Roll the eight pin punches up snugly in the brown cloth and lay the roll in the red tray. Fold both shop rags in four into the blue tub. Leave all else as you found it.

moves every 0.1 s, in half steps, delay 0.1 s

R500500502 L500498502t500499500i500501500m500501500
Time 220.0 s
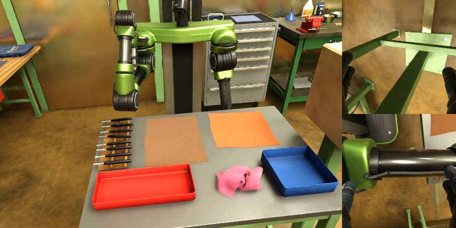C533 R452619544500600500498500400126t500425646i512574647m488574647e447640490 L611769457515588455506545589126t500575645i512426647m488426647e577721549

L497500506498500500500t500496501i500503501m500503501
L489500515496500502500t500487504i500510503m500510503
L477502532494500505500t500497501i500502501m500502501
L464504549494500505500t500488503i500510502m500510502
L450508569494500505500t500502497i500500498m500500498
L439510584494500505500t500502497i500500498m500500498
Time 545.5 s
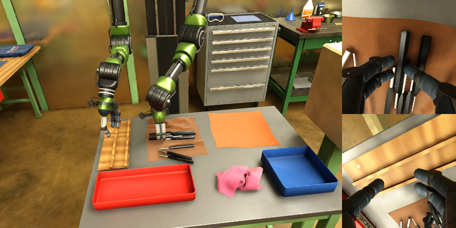C533 R435656457501600500525500597044t500469646i512530647m488530647e436600561 L484676470501600493487507599013t500516645i512486647m488486646e522585527

L504488502
L504482502
L504476500i500498500m500499500
L504478500t500501500
L504482500m500499500
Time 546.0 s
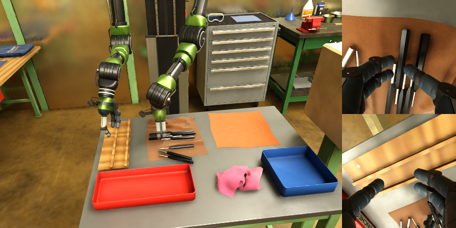C533 R435656457501600500525500597044t500469646i512530647m488530647e436600561 L484674470501600493487507599014t500516645i512485647m488485647e523586528

hold
hold
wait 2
L508498499t500501500m500499500
L515498493i500499499
L529500485m500499500
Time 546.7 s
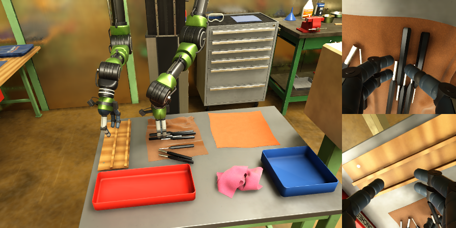C533 R435656457501600500525500597044t500469646i512530647m488530647e436600561 L485672469501600493487507599016t500517645i512484647m488484647e523587529

L540500476t500501500i500499500m500499500
L552500469
L559500463t500501500i500499500m500499500
L563500458
L565500458t500501500i500499500m500499500
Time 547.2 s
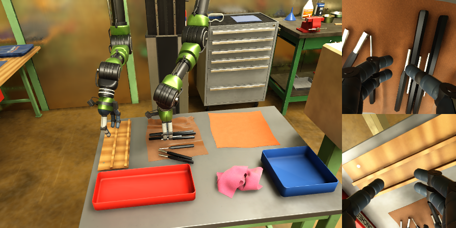C533 R435656457501600500525500597044t500469646i512530647m488530647e436600561 L492672464501600494487506599018t500518645i512483647m488483647e526585526

L561500461
L555498465m500499500
L544498474
L533498483498498500500
L519498490
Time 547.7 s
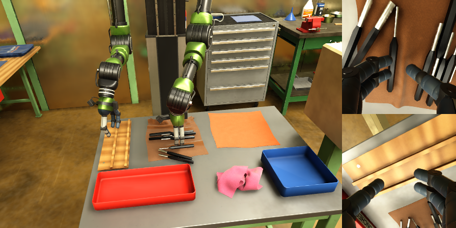C533 R435656457501600500525500597044t500469646i512530647m488530647e436600561 L504673456501600494487506599020t500519645i512482647m488482647e529582519

hold
hold
hold
hold
L502502500m500501500
L502506500500502498500i500501500
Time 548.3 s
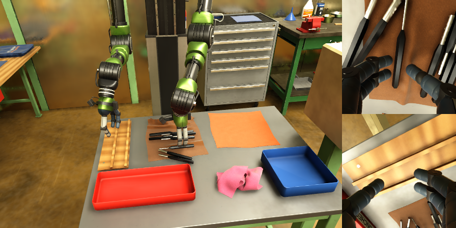C533 R435656457501600500525500597044t500469646i512530647m488530647e436600561 L506673455501600493486507599020t500519645i512482647m488482647e530581518

L502510498498502498500t500497499i500503499m500503499
L502514498t500501500i500501500m500501500
L500514498498502500500t500497499i500503499m500503499
L500514500t500493498i500505498m500506498
L500514502t500490497i500507498m500507498
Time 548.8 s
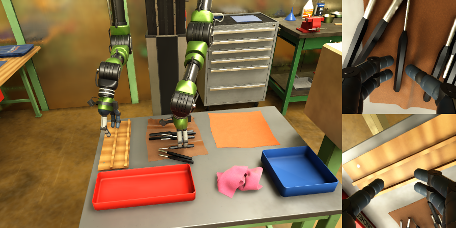C533 R435656457501600500525500597044t500469646i512530647m488530647e436600561 L506675454501600492487508599015t500517644i512485646m488485646e529579516

L502512504t500502501i500497501m500497501
L502508504t500506503i500495502
L503506506t500505503i500497502m500497502
L500502504t500497500i500503500m500503500
L501502506t500494498i500506498m500506498
